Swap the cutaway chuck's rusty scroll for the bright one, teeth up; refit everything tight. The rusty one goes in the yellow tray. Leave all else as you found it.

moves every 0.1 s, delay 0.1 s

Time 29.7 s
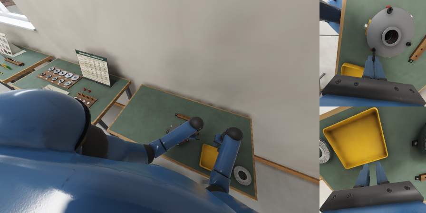C555 R601700302500600500414500550022e561655234 L553694315502600500526500596006e482651279

hold
hold
hold
L499501501500494500500
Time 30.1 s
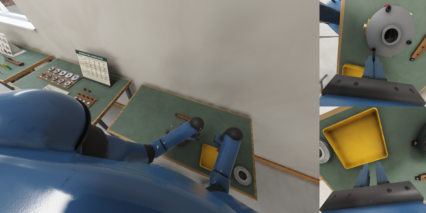C555 R601700302500600500414500550022e561655234 L553694315502600499528500596006e482651279

L499502502500486500500
L498504503500478500500
L497506504500475500500
L497507503500481500500
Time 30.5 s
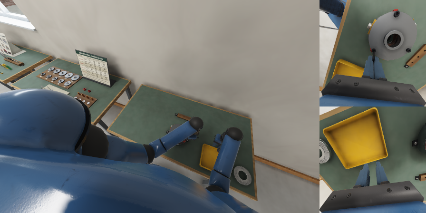C555 R601700302500600500414500550022e561655234 L552696316502600500503500600006e481651279

L499506501500490500500
L500504500501496500500
L501501500
L501500501500498500500
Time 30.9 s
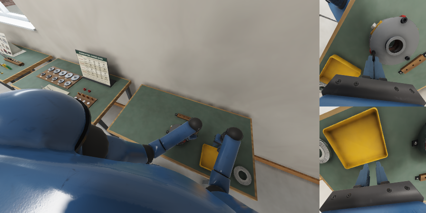C555 R601700302500600500414500550022e561655234 L552698317502600501489499599006e481651279

L500499501500496500500
L499499501500499499500
L499500500500503500500
L499500500500505500500
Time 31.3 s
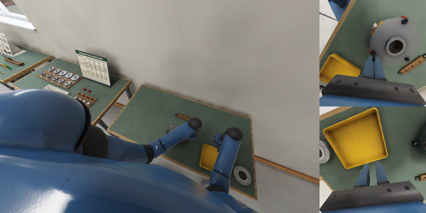C555 R601700302500600500414500550022e561655234 L552698317503600501487500599006e481651279

L499500499500505500500
L499500499500501500500
L499500499500497501500
L500500499500495500500
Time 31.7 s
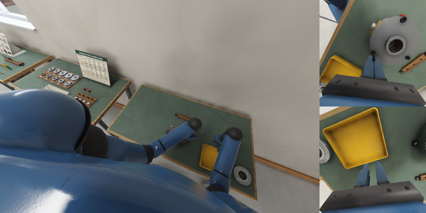C555 R601700302500600500414500550022e561655234 L552698317503600501490500600006e480651279

L501500499500495500500
L501500500500499500500
L501500500500503500500
L500501500500503500500
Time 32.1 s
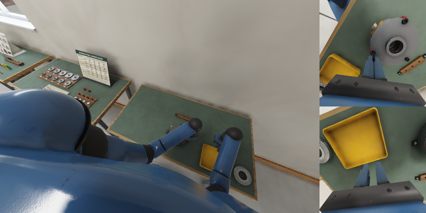C555 R601700302500600500414500550022e562655234 L552698317502600501487499599006e481651279

L500501500500498500500
L499501503500479500500
L498501505500459500500
L496500505500450500500
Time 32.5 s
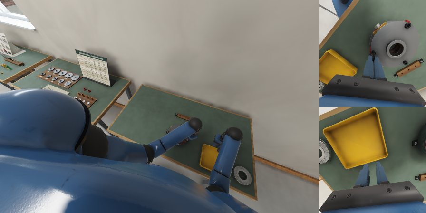C555 R601700302500600500414500550022e561655234 L552699318502600501466499594006e481651279

L496500505500449500500
L495500504500449500500
L494500503501449500500
L494500501501449500500
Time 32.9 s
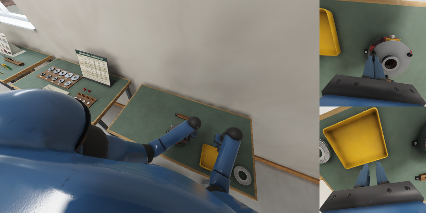C555 R601700302500600500414500550022e561655234 L550698320500600502410500543006e481651280

L494500501500453500500
L496501500500471500500
L498501500500490500500
hold
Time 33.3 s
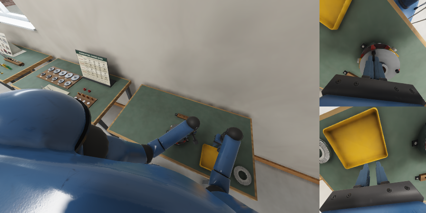C555 R601700302500600500414500550022e561655234 L548699320500600502401500489006e479651279

L500500500
L500499500
L500493500
L500487501500503500500
L500488506500512500500
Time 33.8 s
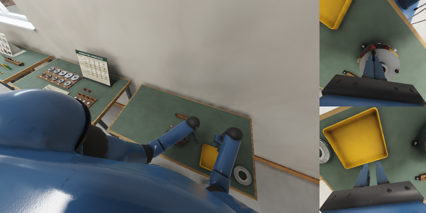C555 R601700302500600500414500550022e561655234 L548697320499600502401500489006e480651279

L501493512500523500500
L501497517500535501500
L502499521500543500500
L503499524500547500500
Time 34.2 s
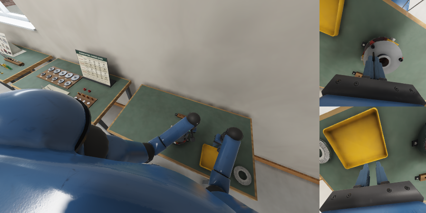C555 R601700302500600500414500550022e562655234 L548694325500600502403499523006e482650282

L502500524501548500500
L502500524501549500500
L501500523500548500500
L502499522500545500500
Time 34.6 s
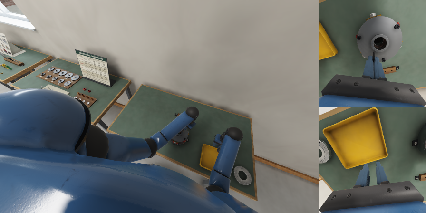C555 R601700302500600500414500550022e561655234 L549694335501600502443499582006e485648287

L502499519500540500500
L501499514500529500500
L500499508500518500500
L500500503501509500500
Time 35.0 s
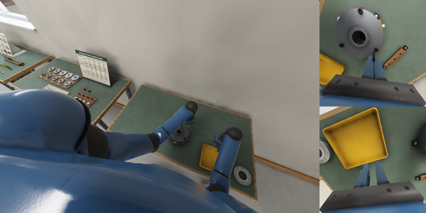C555 R601700302500600500414500550022e561655234 L550694344502600500498500600006e488645293

hold
hold
L499501500500497500500
L498503501499493500500
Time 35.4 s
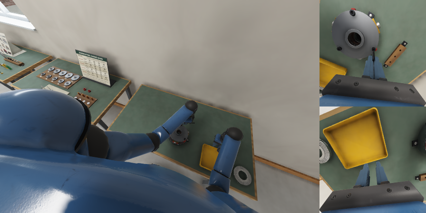C555 R601700302500600500414500550022e561655234 L550694345502600501506499600006e488645293

L497505501499490499500
L496506501500489499500
L497507501500493500500
L499505500500497500500
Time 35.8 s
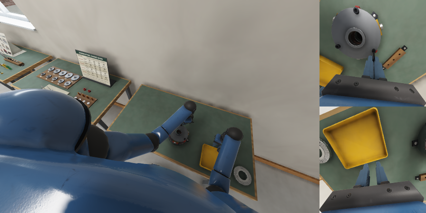C555 R601700302500600500414500550022e561655234 L549696345503600500492500600006e487646293

L500502500
L501501500
L501500501500498500500
L500499501500496500500
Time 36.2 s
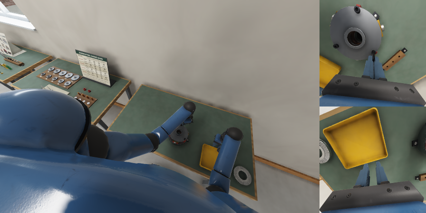C555 R601700302500600500414500550022e561655234 L549698345502600500490500599006e487646293

L499499501501499500500
L499500500501503500500
L499500499500505500500
L499500499500505500500
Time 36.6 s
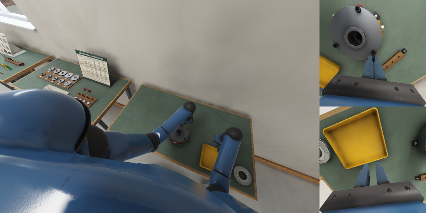C555 R601700302500600500414500550022e561655234 L549698346502600501489500599006e487646293

L499500499500501500500
L499500499500497500500
L500501499500495500500
L501501499500495501500
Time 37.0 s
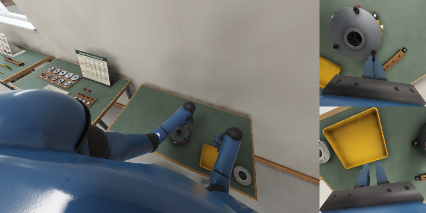C555 R601700302500600500414500550022e561655234 L548698345503600501490499600006e487646292

L501500500499499501500
L501499500499503500500
L500500500500503499500
L499501500500498499500
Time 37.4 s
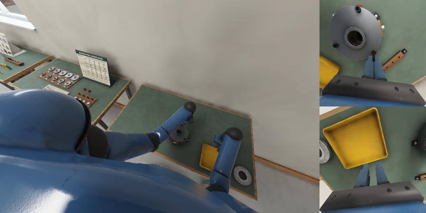C555 R601700302500600500414500550022e562655234 L549698345502600500489500599006e488645293

L499501502500478500500
L498500505500459500500
L497500505500451500500
L496500504500449500500
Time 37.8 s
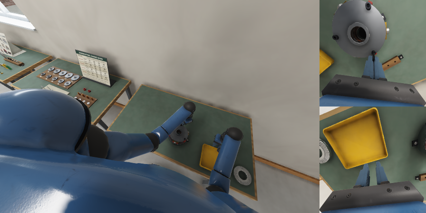C555 R601700302500600500414500550022e561655234 L548698346502600501458500591006e487645293

L495500504500449500500
L494500503500449500500
L494500501500449501500
L494500500500453501500
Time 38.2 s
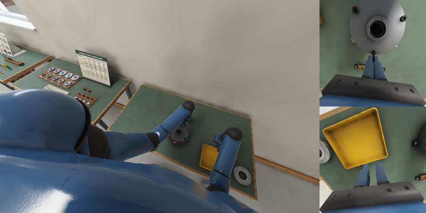C555 R601700302500600500414500550022e561655234 L546698348501600502406500535006e487646294

L496500500500471500500
L498500500500490500500
hold
hold
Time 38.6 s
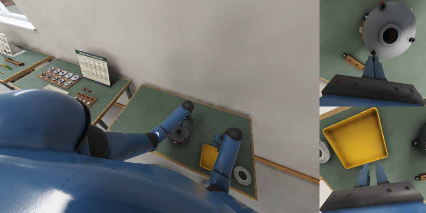C555 R601700302500600500414500550022e561655234 L545698349500600502401500490006e486646294

R493499502500501500500 L500494500
R485498506 L499488500500499500500
R472497511500502500500 L499484502500496499500
R460496515500503500500 L499484504499491498500
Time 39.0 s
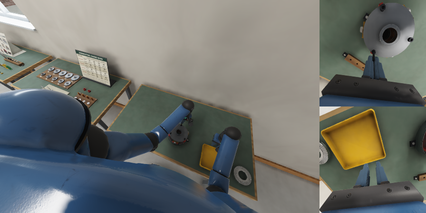C555 R598700304500600500414500551022e561655234 L545696348499600502401500489006e486646294

R452495518500504500500 L500489511498481497500
R449495520500504500494 L500496518496470495500
R447496521500504501500 L499499523495461493500
R447497521500505501485 L499500525495456492500
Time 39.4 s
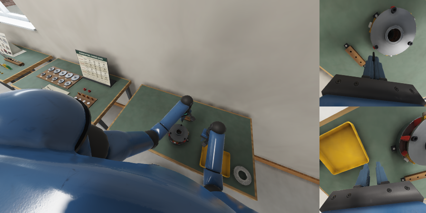C555 R578698312501600500417501556022e558655236 L545691354504600499408503461006e487644298

R447498521500505501500 L499500527495454492500
R449500520500504501478 L499499527495454492500
R460508515 L499501527496454492500
R475515509501502500500 L499504526496455492500
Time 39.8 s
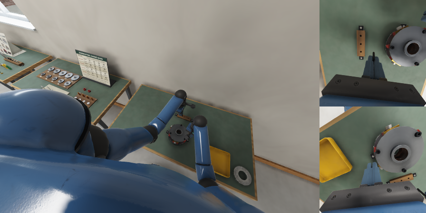C555 R555697321500600499421501561000e554653242 L544692365517598498455506411006e485642303

R488516504 L499509523496461493500
R497512501 L499516519497468494500
R501506500500500501500 L500524514498477496500
R501502500 L500531508498486498500
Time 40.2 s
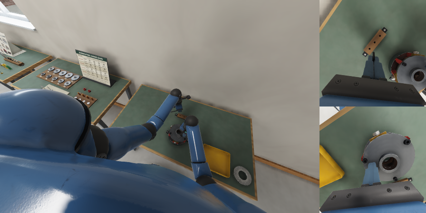C555 R548704323501600500422501563000e553653244 L544696376527596506515502401006e483641306

L499536504499493499500
L499538501
L500529500
L500518499
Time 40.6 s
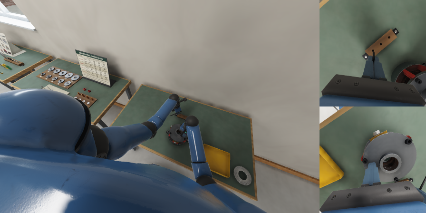C555 R548704323500600500422500563000e553653244 L544712378528596507528499404006e484640308

L500508499501500500500
L500502499
hold
hold
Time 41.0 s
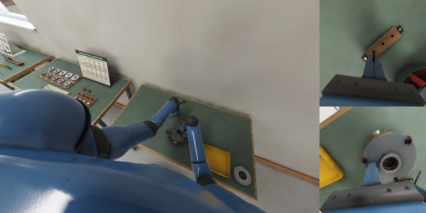C555 R548704323500600500422500563000e553653244 L544717378528596508528500404006e484639309

R500493500 L500503500
R500487498 L500507500
R499488485 L501508501
R499493472 L502507501
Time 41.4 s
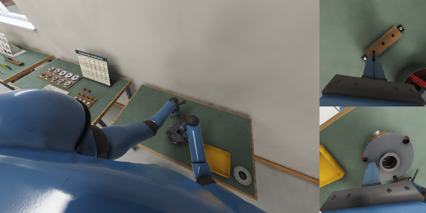C555 R548701323500600500422500563000e553653244 L544719378528596508528500404006e485639309

R499500468 L501506499
R499507473 L501506499500500500518
R500511484
R500511496
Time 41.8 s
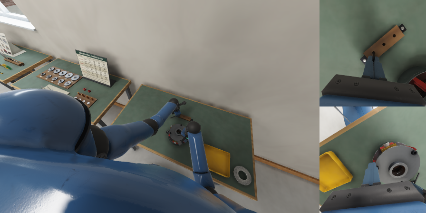C555 R548701311500600500422500563000e553655232 L545721378529595508528500404006e486637312

R501507507
R504502514
R508500515
R513500521 L501501501
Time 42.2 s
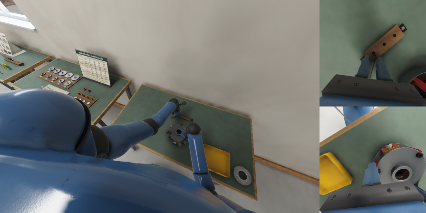C555 R549704311500600498422501562000e554655233 L545721378529595508528500404024e486637312

R514501523
R511501517
R502501510
R493501506
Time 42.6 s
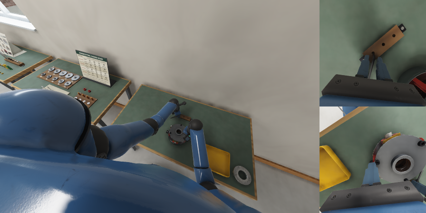C555 R553704318500600499422500562000e554654239 L544722378529595508528500404024e486637312

R489500504
R489498506
R490499506
R492500505
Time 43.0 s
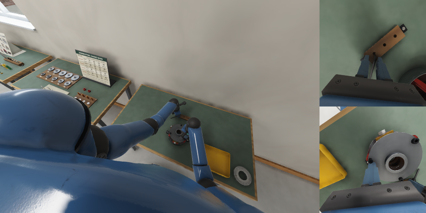C555 R550704321500600500422500563000e553654241 L545722378529595508528500404024e486637311

R493499500
R493499492
R491500485
R489500481
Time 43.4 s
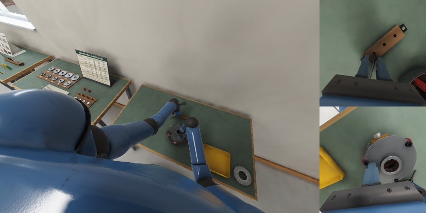C555 R547704321500600500422500563000e553654241 L545722378529595508528499404024e486637311

R489500484
R492500488
R499501492
R505501494
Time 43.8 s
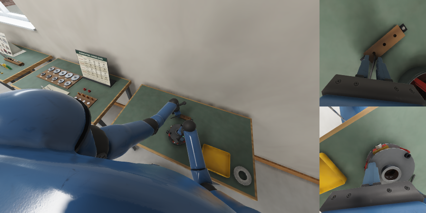C555 R543704316500600500422500563000e552655237 L545722378529595508528500404024e486637312

R509500494
R512500493
R512499492
R510499494
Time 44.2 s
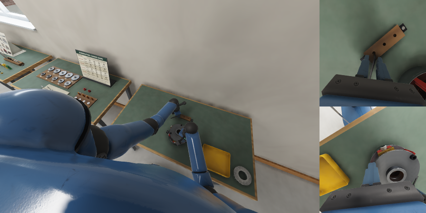C555 R546704312500600500422500562000e554655233 L545722378529595508528499404024e487637311

R507500501
R506500508
R509500515
R511500519
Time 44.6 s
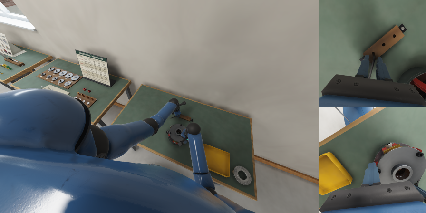C555 R549704312500600499422500563000e553655234 L545722379529595508528500404024e486637312

R510500517
R508501514
R501501510
R493500506
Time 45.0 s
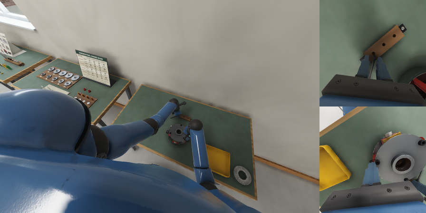C555 R553704317500600499422501563000e554654239 L545722378529595508528500404024e486637312

R489499505
R488499507
R489500507
R491500505
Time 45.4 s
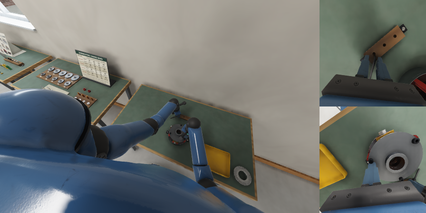C555 R550704321501600500422500563000e553654241 L544722378529596508528500404024e486637311

R493499499
R494499492
R492500486
R490500483
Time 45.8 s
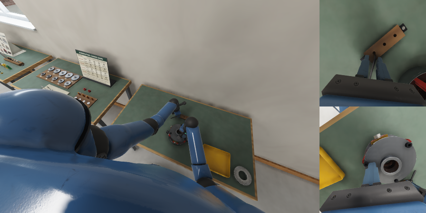C555 R547704321500600500422500563000e553654241 L545722378529595508528499404024e487637311

R489500484
R491501487
R498501491
R506500494
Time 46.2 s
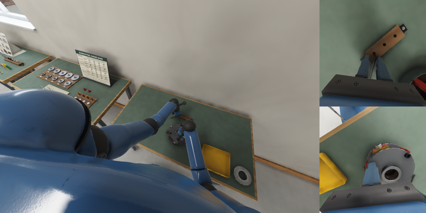C555 R543704315500600500422500563000e552655236 L545722378529595508528499404024e486637311

R510500495
R512500493
R512500492
R510500493
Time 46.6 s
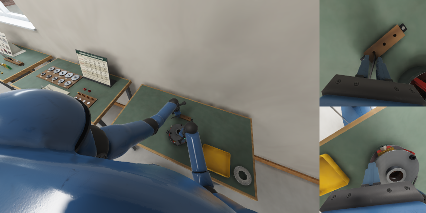C555 R546704312500600500422500562000e554655233 L545722378529595508528500404024e487637311

R507500501
R506500509
R508500515
R510500519
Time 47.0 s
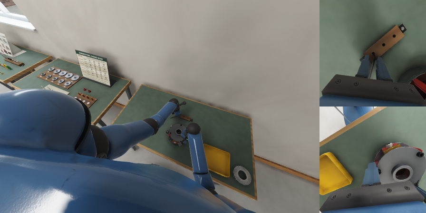C555 R549704312500600499422501563000e553655234 L545722379529595508528500404024e486637312

R510500516
R508500512
R500500508
R493499504
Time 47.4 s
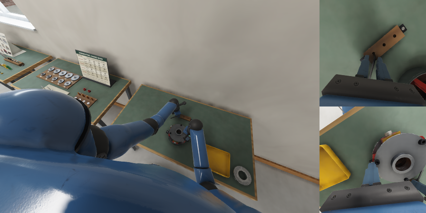C555 R553704317500600499422500563000e554654238 L545722378529595508528500404024e486637311

R490499505
R489500507
R489500508
R492499509
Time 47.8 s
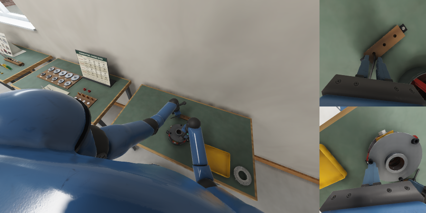C555 R550704321500600500422500563000e553654241 L545722378529595508528500404024e486637311

R496499506
R499500502
hold
hold
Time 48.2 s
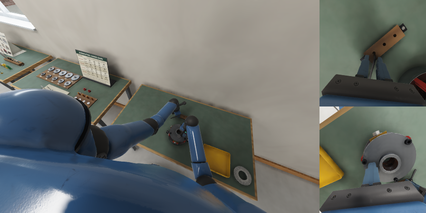C555 R548704323500600500422500563000e553653244 L545722378529595508528500404024e487637311

hold
hold
L497492499
L494485498500501500500
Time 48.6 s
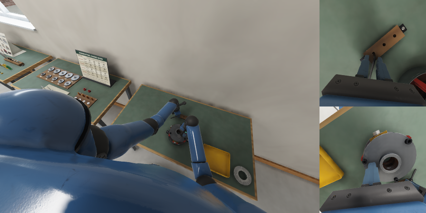C555 R548704323500600500422500563000e553653244 L545722378529595508528500404024e486637311

L488482497501508501500
L481482497502517502500
L468485495503530504500
L457488494505541506500
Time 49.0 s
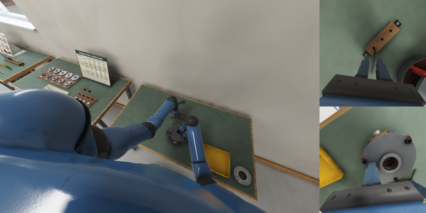C555 R548704323500600500422500563000e553653244 L539714377528596506515502401024e482641307

L452489494506547506500
L450489493506549506500
L448489493505549507500
L448489494505549507500
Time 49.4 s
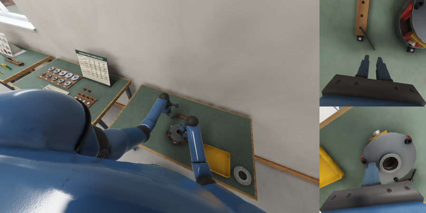C555 R548704323500600500422500563000e553653244 L519709375521598498449509415024e473646303

L449488495506550507500
L449488494506550507500
L452489495505546506500
L457491497505541506500
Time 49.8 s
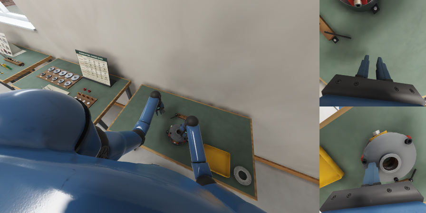C555 R548704323500600500422500563000e553653244 L496704372508600496403507475024e466649299

L469493498504530505500
L482496499502518503500
L492498500501509502500
R500500500
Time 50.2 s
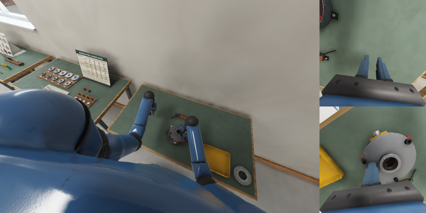C555 R549704324500600500422500563000e553653244 L482700371501600500402501521024e463651294

L500500500
hold
R500498500
R500493500
